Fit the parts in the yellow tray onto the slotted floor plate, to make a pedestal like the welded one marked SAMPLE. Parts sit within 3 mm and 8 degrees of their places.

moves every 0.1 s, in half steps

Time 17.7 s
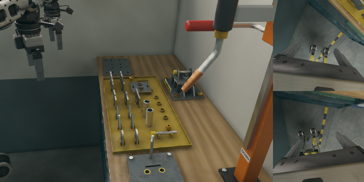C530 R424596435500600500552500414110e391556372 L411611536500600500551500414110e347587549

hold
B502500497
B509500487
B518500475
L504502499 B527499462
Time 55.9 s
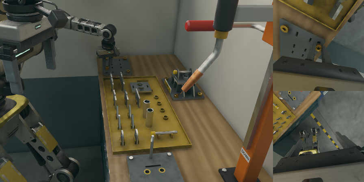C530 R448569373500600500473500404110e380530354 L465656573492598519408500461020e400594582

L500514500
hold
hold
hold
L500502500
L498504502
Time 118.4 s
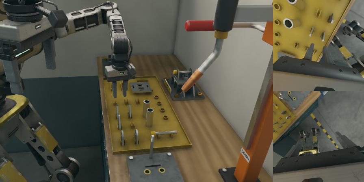C530 R448569373500600500473500404110e380529354 L488642475500600501404500471030e471575548

L507500378498534500500e552490388
L507500398498518498500
L505504431
L503508461
L502514482500500500500
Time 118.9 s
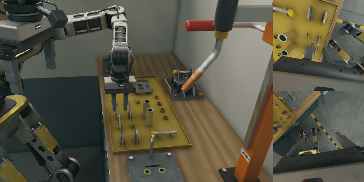C530 R448569373500600500473500404110e380529354 L489643455500600500402500482030e480574526

L501520494
L502518500
hold
hold
hold
L500510500
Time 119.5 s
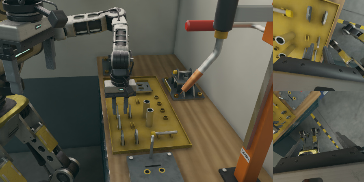C530 R448569373500600500473500404110e380529354 L489646455500600500402500483030e481576525

L500522500
L500540500
L500550500
L500544500
L500530500e501508496
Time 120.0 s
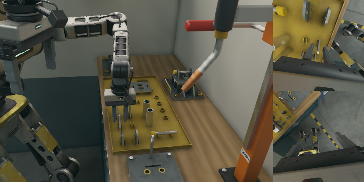C530 R448569373500600500473500404110e380529354 L489656455500600500402500483030e481581524

hold
L500502500
hold
hold
L500500500500500500470
hold
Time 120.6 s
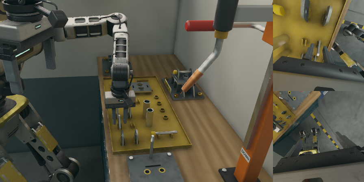C530 R448569373500600500473500404110e380530354 L489658455500600500402500483018e481581523

hold
hold
L500490500
L500474500
L501448504
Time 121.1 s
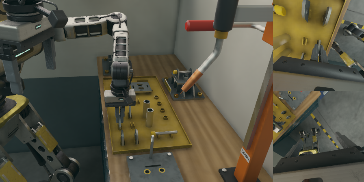C530 R448569373500600500473500404110e380530354 L489655455500600500402500483005e481580524

L500420512
L498410534
L498418563e474462564
L498444591500502500500e461476592
L497474615e449498607
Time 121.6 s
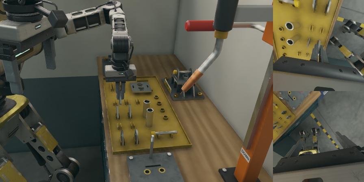C530 R448569373500600500473500404110e380529354 L489636465501600500401501483005e475571539

L496494628e438514611
L497500631e425522608
L497500631e416526599
L497502631502502502500
L497502631
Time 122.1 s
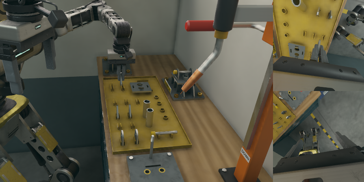C530 R448569373500600500473500404110e380530354 L488634503500600500401500484005e454578567

L497502631500502500500
L499500631
L499500631
L497502633
L497502633502502500500
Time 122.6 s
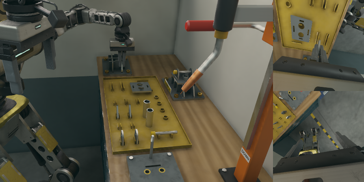C530 R448569373500600500473500404110e380530354 L487634539500600499401500485005e428588581

L497504633e441530510
L497512631e450528506
L499528619e464520503
L499550601
L499564573
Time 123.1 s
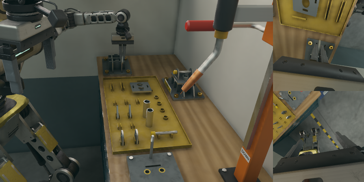C530 R448569373500600500473500404110e380529353 L486640571500600499401500486005e415594583

L499572542
L501564520
L501544508
L500522502502500500500
L500508500
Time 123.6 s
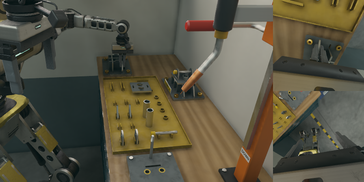C530 R448569373500600500473500404110e380529353 L486654577500600500401500486005e414594583

hold
hold
hold
L501502504
L501506508
L501508506
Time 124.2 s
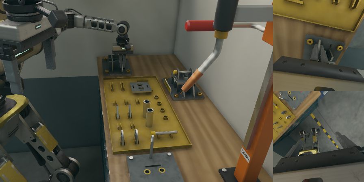C530 R448569373500600500473500404110e380529353 L486655578500600500401500486005e414594583

L500508502
L498508500
hold
L496502501
L496502499
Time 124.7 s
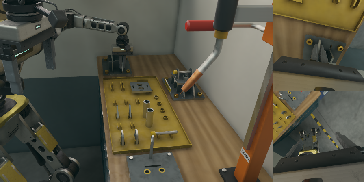C530 R448569373500600500473500404110e380529353 L485656578500600500401500486005e414594583

L496504501
L502506500
L502508500
L502508500
hold
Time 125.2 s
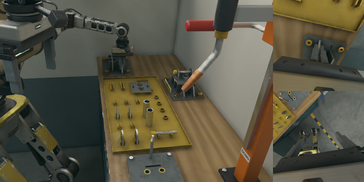C530 R448569373500600500473500404110e380529353 L485658578500600500401500486005e414593583

L500502500
hold
hold
L500500500500500500525
hold
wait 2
